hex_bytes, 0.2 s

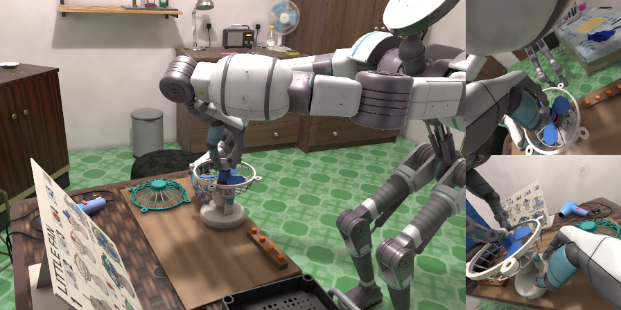R -18 565 985, 36 54 -76, -90 0 -43, 27, tips 23 25 154, 22 90 155, 9 54 90. L 2 437 943, 0 100 -1, -85 0 -53, 17, tips 23 -39 153, 34 -77 155, 9 -77 154. Base. Camera 1338, 2 40 91, 100 -5 0

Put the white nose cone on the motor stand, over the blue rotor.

800800800800800800C968008008008008008008008008007FE8007F87FD7F67D1E0A81282680C8017F0813800800800800800800
